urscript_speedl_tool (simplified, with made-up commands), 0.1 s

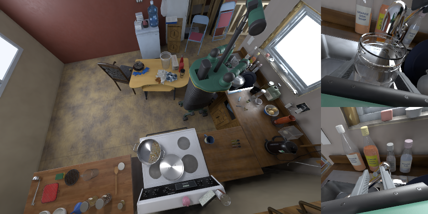R 1280 1348 1305, 76 47 45, 51 0 -86, 30. L 1156 1490 1371, 89 43 16, 17 0 -98, 91. Base. Camera 1528, -6 92 39, 100 7 0

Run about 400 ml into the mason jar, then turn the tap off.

right: speedl(in_tool([0.000, 0.000, 0.000, 0.00, 0.00, 0.00]), a=5)
right: rq_move(186)
left: speedl(in_tool([0.000, 0.000, 0.000, 0.00, 0.00, 0.00]), a=5)
left: rq_move(67)
set_base([0.000, 0.000, 0.00])
